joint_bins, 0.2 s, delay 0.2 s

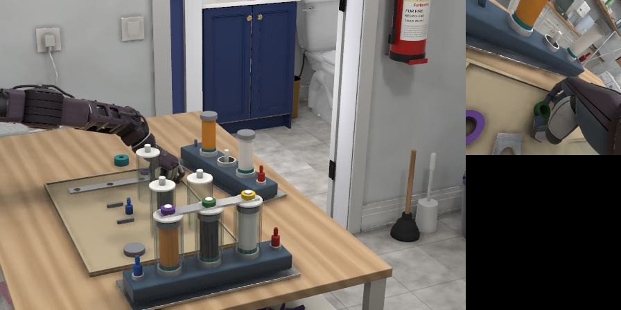R joints 89 56 -113 68 58 -55 81, 581 -453 6, 0 0 -100, 64 -77 0, 13, tips 15 21 91, 14 56 91, 5 38 53, -8 36 46, -18 36 43. Torso joints 668. Base. Camera -627 -1830 847, 67 63 -38, 69 -72 1

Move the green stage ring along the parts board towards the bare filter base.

138 133 131 135 131 118 120 97 126 118 130 126 139 129 128 127 131 128 127 131 128 126 130 128 128 128 128
